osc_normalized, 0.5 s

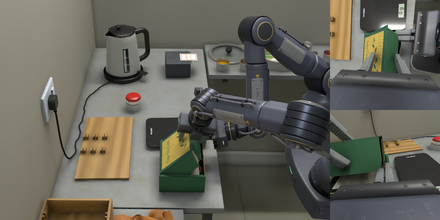R 516 4 94, 97 7 -24, 6 -100 -3, 2. L 516 76 151, 18 -41 -89, -98 -8 -16, 52. Base. Camera 498 1170 1046, 7 -81 -58, -100 -10 1

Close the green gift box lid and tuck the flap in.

[0.000, -0.002, 0.002, -0.001, -0.002, 0.004, 0.75, 0.001, -0.001, -0.001, 0.001, -0.003, -0.001, 0.12, 0.000, 0.000, 0.000]
